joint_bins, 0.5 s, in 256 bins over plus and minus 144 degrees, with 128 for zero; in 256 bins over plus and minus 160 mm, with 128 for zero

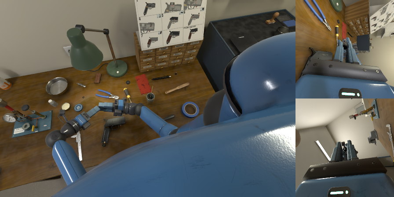R joints -14 0 68 123 -61 161, 483 51 169, 44 86 26, -17 36 -92, 19. L joints 9 -9 107 64 -76 167, 470 78 184, 43 -81 -39, -25 -52 81, 15. Torso joints 727. Base. Head -29 63. Camera 86 -31 872, 40 -22 -89, -48 -88 0

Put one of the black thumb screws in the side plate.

129 128 128 128 127 128 52 130 127 129 128 126 128 27 128 128 128 128 128 128
